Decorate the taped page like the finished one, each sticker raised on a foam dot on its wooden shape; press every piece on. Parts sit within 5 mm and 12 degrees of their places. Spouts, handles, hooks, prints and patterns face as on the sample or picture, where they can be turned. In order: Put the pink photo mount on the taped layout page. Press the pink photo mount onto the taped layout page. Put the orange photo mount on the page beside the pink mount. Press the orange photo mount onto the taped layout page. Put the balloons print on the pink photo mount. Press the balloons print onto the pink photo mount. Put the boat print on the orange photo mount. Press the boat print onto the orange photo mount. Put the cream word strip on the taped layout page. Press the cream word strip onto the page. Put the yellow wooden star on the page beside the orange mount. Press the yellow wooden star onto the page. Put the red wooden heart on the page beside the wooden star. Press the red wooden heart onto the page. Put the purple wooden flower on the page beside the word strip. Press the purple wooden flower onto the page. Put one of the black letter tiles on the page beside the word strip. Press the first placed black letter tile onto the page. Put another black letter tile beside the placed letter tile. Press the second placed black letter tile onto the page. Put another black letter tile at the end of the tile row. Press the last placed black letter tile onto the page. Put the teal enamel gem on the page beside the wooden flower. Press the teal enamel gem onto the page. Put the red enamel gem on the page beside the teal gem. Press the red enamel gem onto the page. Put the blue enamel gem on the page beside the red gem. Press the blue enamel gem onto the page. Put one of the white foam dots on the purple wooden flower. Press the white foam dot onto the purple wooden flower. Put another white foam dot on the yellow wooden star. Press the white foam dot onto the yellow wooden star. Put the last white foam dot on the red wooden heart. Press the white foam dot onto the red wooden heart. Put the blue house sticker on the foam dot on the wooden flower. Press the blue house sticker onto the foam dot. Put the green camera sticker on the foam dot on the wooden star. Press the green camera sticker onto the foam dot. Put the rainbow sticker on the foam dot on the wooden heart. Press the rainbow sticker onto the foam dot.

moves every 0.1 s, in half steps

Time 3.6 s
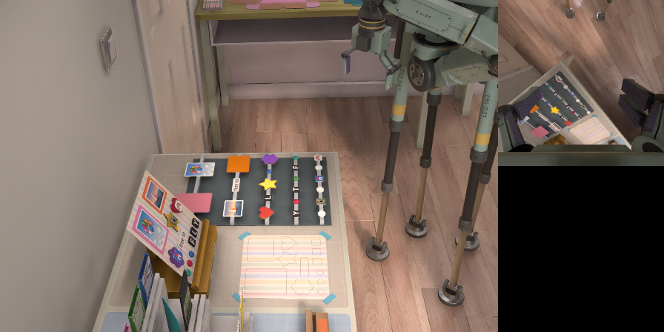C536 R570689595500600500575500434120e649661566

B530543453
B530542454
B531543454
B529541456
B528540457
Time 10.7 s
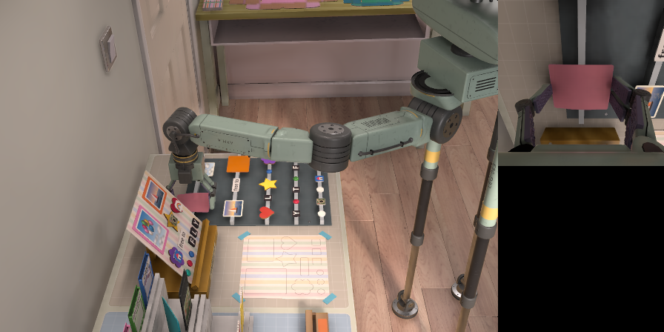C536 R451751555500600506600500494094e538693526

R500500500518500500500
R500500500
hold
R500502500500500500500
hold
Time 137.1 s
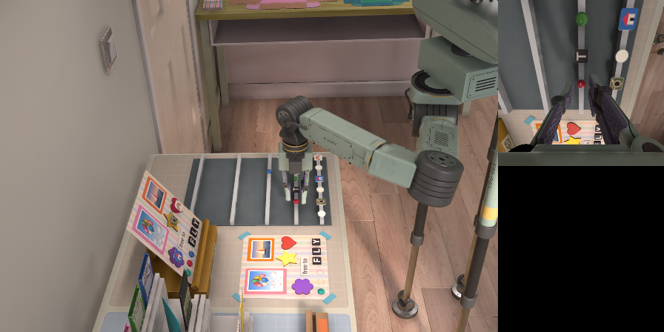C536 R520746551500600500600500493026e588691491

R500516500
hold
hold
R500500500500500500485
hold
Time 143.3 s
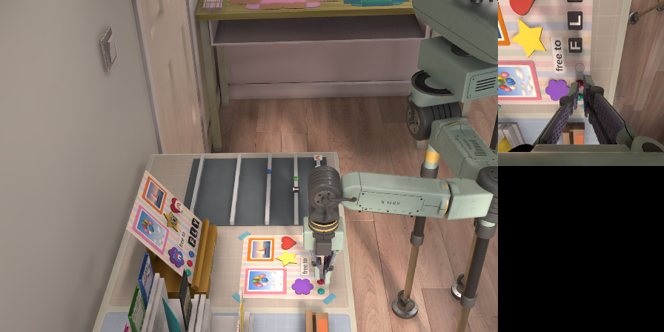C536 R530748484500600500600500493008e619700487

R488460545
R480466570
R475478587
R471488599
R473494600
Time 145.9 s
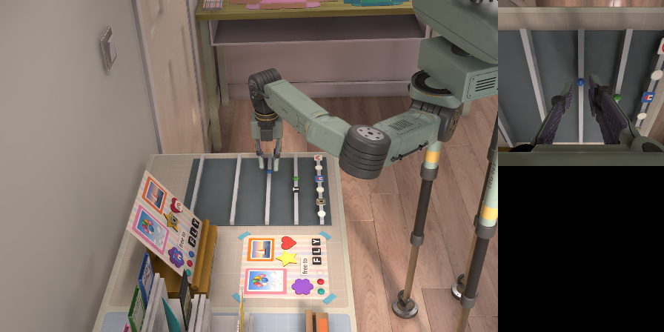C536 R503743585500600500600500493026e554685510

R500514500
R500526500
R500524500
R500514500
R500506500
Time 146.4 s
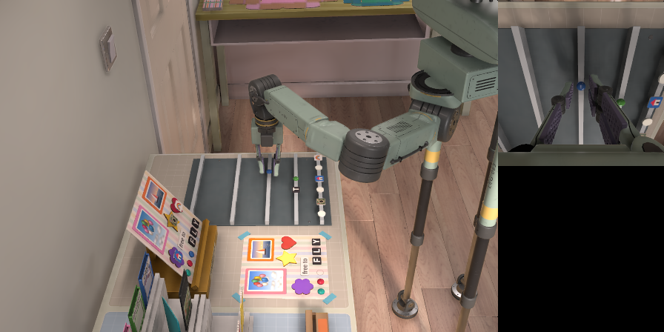C536 R503748585500600500600500493026e554687510

hold
hold
R500500500500500500484
hold
hold
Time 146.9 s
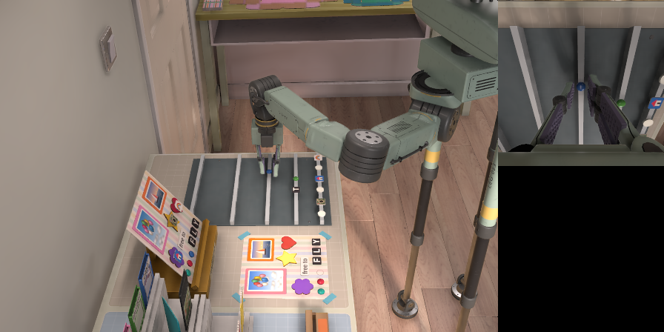C536 R503748585500600500600500493020e554687510

hold
hold
hold
hold
R500492500
R500484500
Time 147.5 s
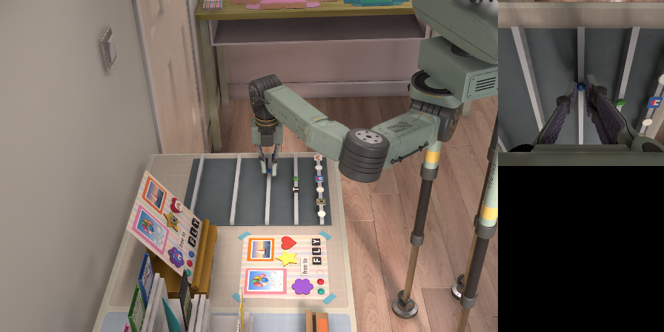C536 R503747585500600500600500493014e554687510

R500476500
R500476500
R500484500
hold
hold
hold
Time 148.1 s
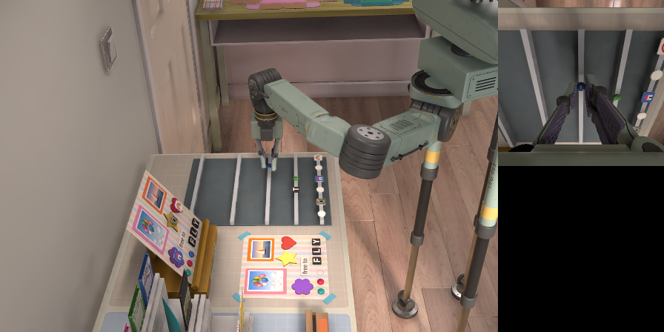C536 R503743585500600500600500493014e554685510

R504496486
R509490467
R515488445
R520492428
R526494411
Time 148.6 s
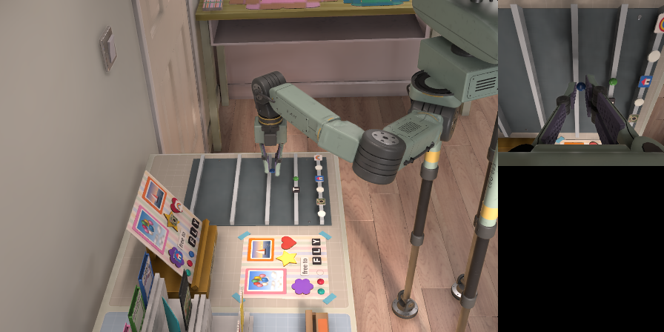C536 R506741574500600500600500493014e563685504

R530494402
R531496395
R531496395
R529498395
R529498396
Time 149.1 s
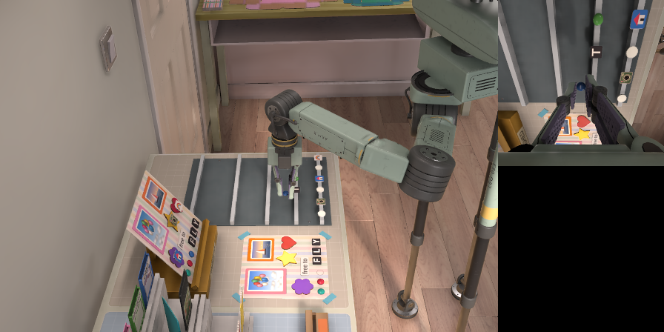C536 R514740547500600501600500493014e586689492

R529500396
R531500395
R530502397
R530502397
R531504395
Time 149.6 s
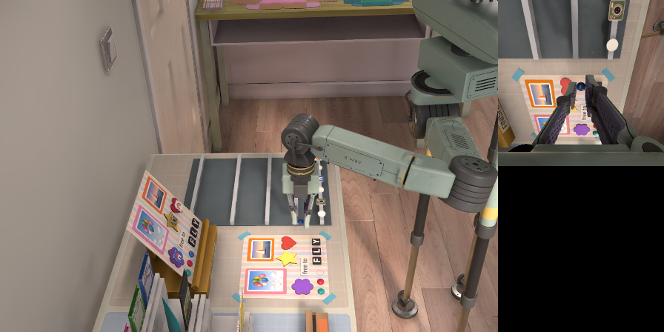C536 R522740519500600501600500493014e606693488

R529506399
R528510403
R525516413
R522528429
R515536449
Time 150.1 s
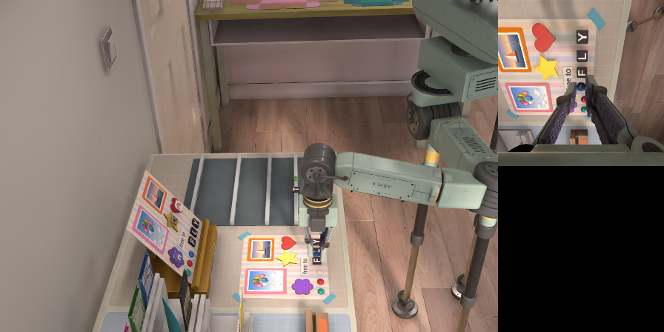C536 R529744495500600501600500493014e618697488

R506534472
R503528488
R502522496
R500516500
R499510502
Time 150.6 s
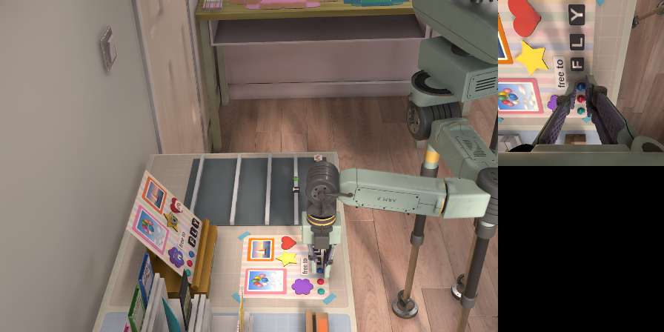C536 R530751491500600500600500493014e619701487

R499508502
hold
hold
hold
R500500500500500500510
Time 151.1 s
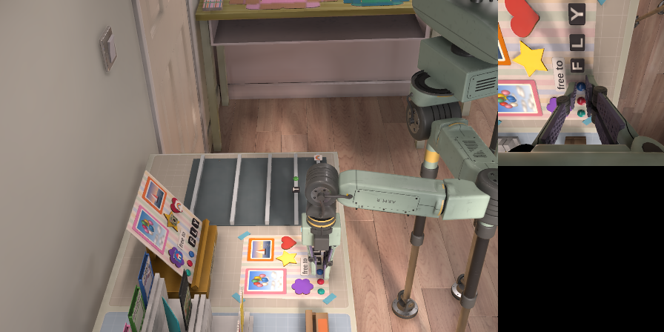C536 R529752491500600500600500493014e619701487

R500500500500500500506
hold
hold
R500494500
R500484500
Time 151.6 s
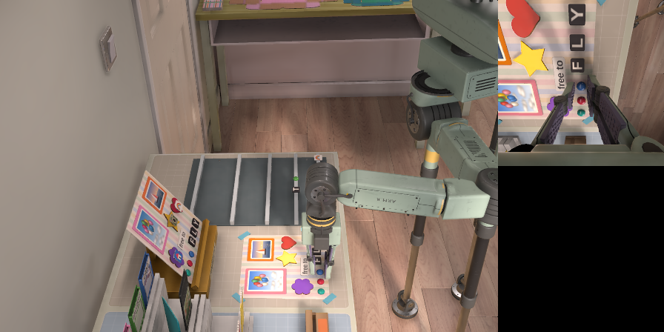C536 R529751491500600500600500493021e619701487

R500482500500500500488
hold
hold
hold
R503502499
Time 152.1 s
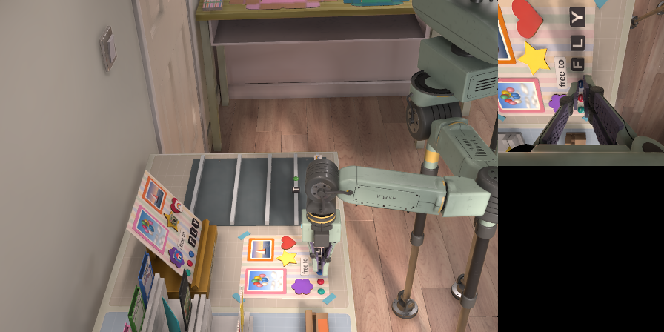C536 R529750491500600500600500493007e619700487

R505506498
R505512498
R502516501
R502514501
R502512501
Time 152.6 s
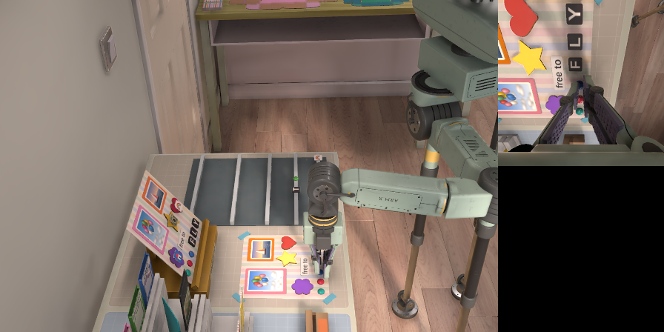C536 R530751491499600500600501493007e620701487

hold
hold
R500502500
R500492500
R499480502
R500468509500500500523
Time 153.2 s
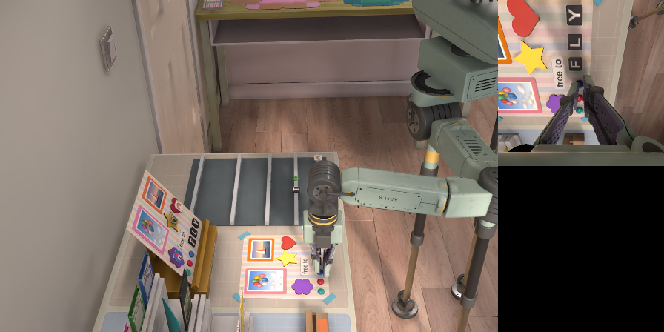C536 R530750491500600500600500493007e620700487

R502462525
R504460548
R505468575
R506478596e489492499
R506488605e483494499
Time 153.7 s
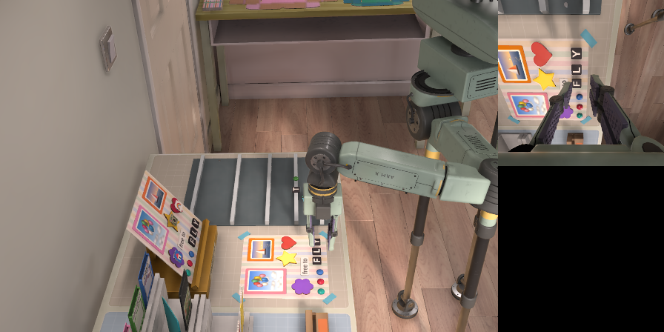C536 R532741506500600500600500493030e619695488

R508494605
R509498608
R507498607
R507498609
R506500605
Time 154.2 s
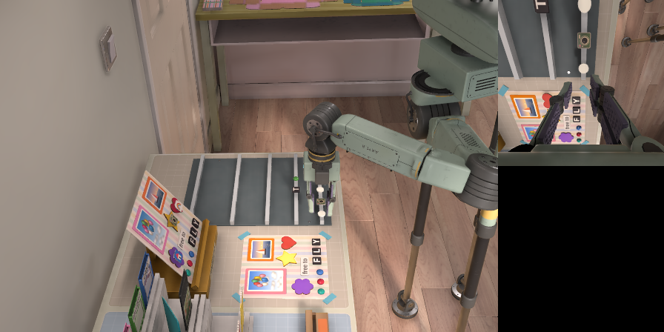C536 R534740535500600499600500493030e611691488

R507502607
R507502607
R507502607
R506504605
R507506603
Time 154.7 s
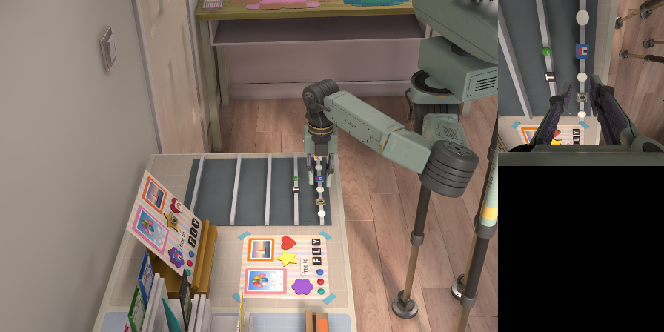C536 R536740563500600499600500493030e591684492

R505506597
R505508588
R504510572
R504512553
R501512536
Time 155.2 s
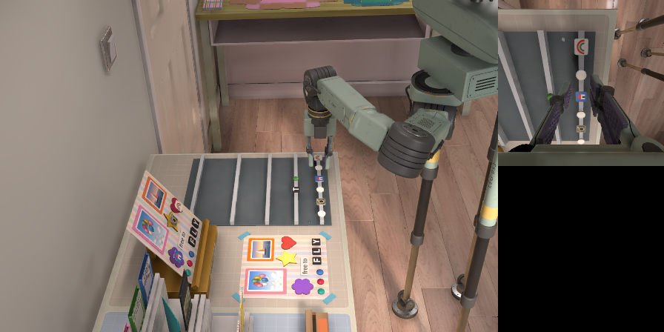C536 R538743584500600499600500494030e572678501

R501508516
R499504506
hold
R500500500
R500502500
R500512500
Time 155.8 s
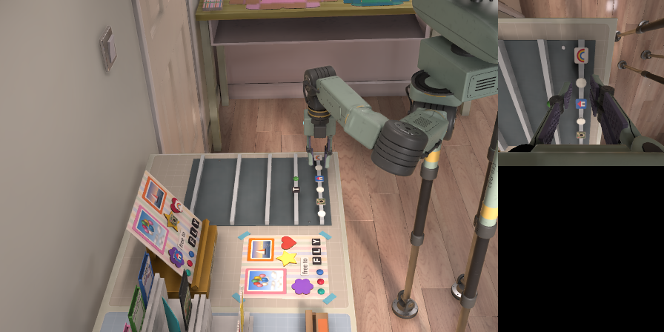C536 R538744586500600500600500494030e570678502

R500524500
R500522500
R500514500
hold
hold
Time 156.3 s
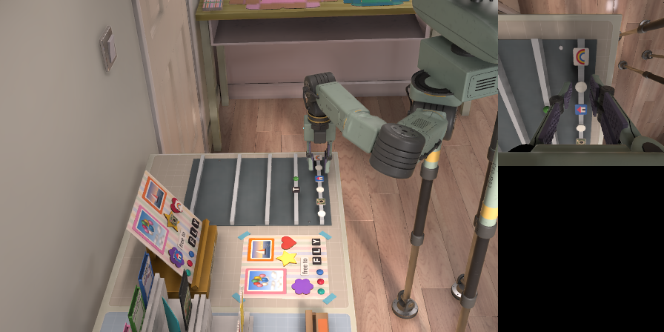C536 R538748586500600500600500493030e569679502

hold
R500500500500498500484
hold
R500500500500500500500
hold
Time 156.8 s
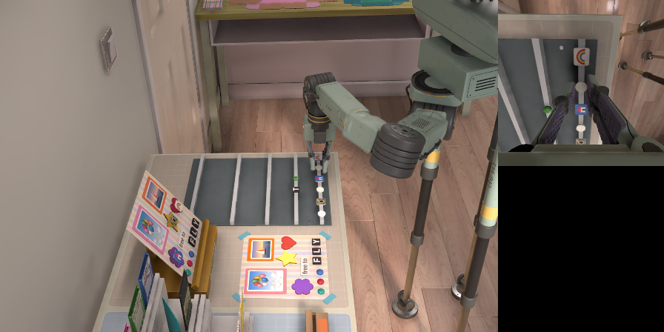C536 R538748586500600500600500494018e569679502

hold
hold
R500496500
R500488500
R500480500
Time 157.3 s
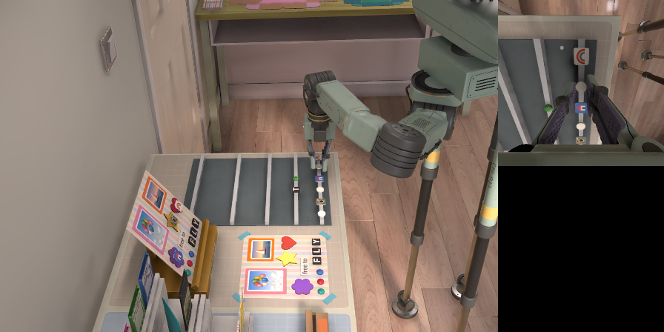C536 R538747586500600500600500494017e570679502

R500476500
R500480500
hold
R500498500
hold
hold
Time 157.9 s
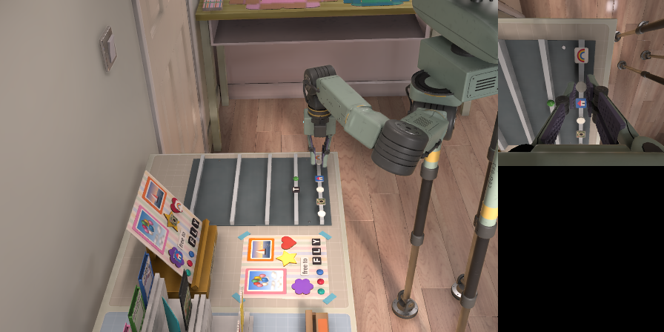C536 R538743586500600500600500494017e570677502

R498494486
R495490469
R490490447
R487492428
R484492411
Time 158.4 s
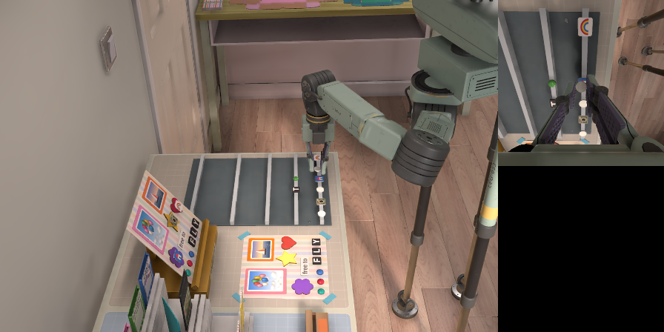C536 R536741574500600500600500494017e580680496

R482492401
R482494397
R481496394
R481498394
R481498394
